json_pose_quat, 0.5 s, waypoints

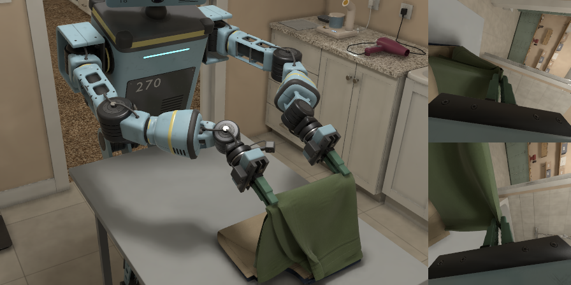R 801 -97 1035, 91 -2 -42, 42 0 91, 7. L 810 139 1039, 90 -2 -43, 43 -1 90, 7. Base. Camera 1517 -771 1723, -72 51 -48, 57 82 2
{"right": {"position": [0.801, -0.097, 1.035], "rotation": [0.388, 0.601, 0.590, 0.375], "gripper": 0.007}, "left": {"position": [0.810, 0.139, 1.039], "rotation": [0.380, 0.604, 0.592, 0.373], "gripper": 0.007}, "base": [0.000, 0.000, 0.000]}

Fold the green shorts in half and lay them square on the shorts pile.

{"right": {"position": [0.778, -0.096, 1.011], "rotation": [0.380, 0.606, 0.595, 0.368]}, "left": {"position": [0.787, 0.140, 1.015], "rotation": [0.369, 0.612, 0.599, 0.362], "gripper": 0.004}}
